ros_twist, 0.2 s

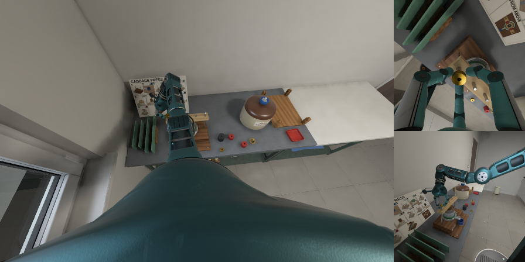R 606 119 251, 0 0 -100, 31 -95 0, 30, tips 0 -22 152, 21 12 152, -21 12 153. Base. Camera 96 -8 913, 49 -6 -87, -11 -99 0

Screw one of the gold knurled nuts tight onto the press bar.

twist: {linear: {x: -0.004, y: -0.001, z: -0.002}, angular: {x: -0.01, y: 0.03, z: 0.55}}
gripper: {position: 0.012}
thumb: {thumb_x: 0.000, thumb_y: -0.001, thumb_z: 0.000}
index: {index_x: -0.007, index_y: -0.003, index_z: -0.005}
middle: {middle_x: 0.005, middle_y: -0.003, middle_z: -0.004}
cmd_vel: {linear: {x: 0.000, y: 0.000}, angular: {z: 0.00}}
